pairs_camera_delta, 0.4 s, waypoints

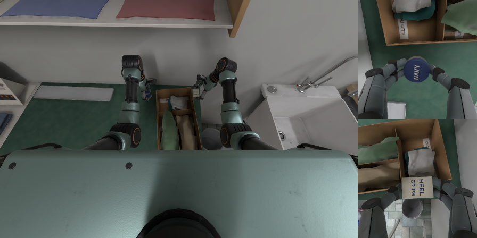R 108 -157 741, -48 36 80, 0 -91 41, 54, tips 0 -36 145, 12 36 146, -12 36 146. L -197 -150 742, 3 41 91, 0 91 -41, 42, tips 0 29 145, 12 -29 146, -12 -30 146. Base. Head 0 66. Camera 779, 0 -41 -91

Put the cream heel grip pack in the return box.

R: position x=-1 y=+0 z=+0 rotation rx=-0.1 ry=+0.1 rz=-0.1 grip=-15 thumb thumb_x=+0 thumb_y=+13 thumb_z=-2 index index_x=+0 index_y=-12 index_z=-2 middle middle_x=+0 middle_y=-11 middle_z=-2 | L: position x=-1 y=+0 z=+1 rotation rx=-0.1 ry=+0.2 rz=-0.1 grip=-15 thumb thumb_x=+0 thumb_y=-17 thumb_z=-5 index index_x=+0 index_y=+14 index_z=-4 middle middle_x=+0 middle_y=+12 middle_z=-3 | base forward=-1 left=-23 turn_left=+0.1
